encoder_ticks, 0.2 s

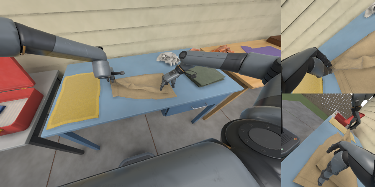R joints 65 85 -79 96 134 -57 -78, 523 -318 881, 0 0 -100, 10 100 0, 57, tips 17 -5 123, 28 94 125, 6 44 75, -13 40 67. L joints 117 40 -125 91 -110 39 -87, 630 51 943, 12 0 -99, -99 -2 -12, 0, tips 17 -41 124, 24 -57 126, 6 -58 125, -13 -49 121. Torso joints 642. Base. Head -14 52. Camera 124 -19 1390, 60 -15 -78, -25 -97 0
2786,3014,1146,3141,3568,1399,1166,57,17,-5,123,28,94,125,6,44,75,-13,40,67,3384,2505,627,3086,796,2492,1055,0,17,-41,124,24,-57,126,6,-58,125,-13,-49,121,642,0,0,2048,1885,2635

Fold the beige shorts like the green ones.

2784,3019,1144,3151,3565,1415,1182,46,17,3,124,27,84,125,6,44,75,-13,40,67,3384,2505,627,3086,796,2492,1055,0,21,-71,109,22,-37,117,6,-46,120,-13,-49,121,642,0,0,2048,1885,2635
